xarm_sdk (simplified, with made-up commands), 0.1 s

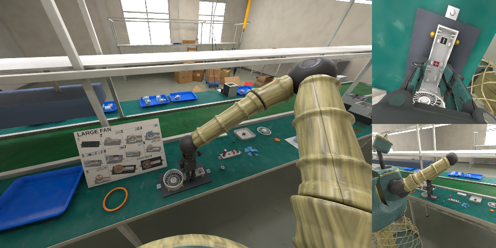R 527 -103 31, 1 -2 -100, -99 -14 -1, 37. Head -10 36. Camera 137 -17 658, 80 -14 -58, -18 -98 0
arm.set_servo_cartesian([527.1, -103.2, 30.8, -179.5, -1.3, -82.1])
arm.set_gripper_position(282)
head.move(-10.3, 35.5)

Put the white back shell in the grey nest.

arm.set_servo_cartesian([527.2, -103.5, 30.5, -179.5, -1.3, -82.0])
arm.set_gripper_position(397)
head.move(-10.2, 35.5)
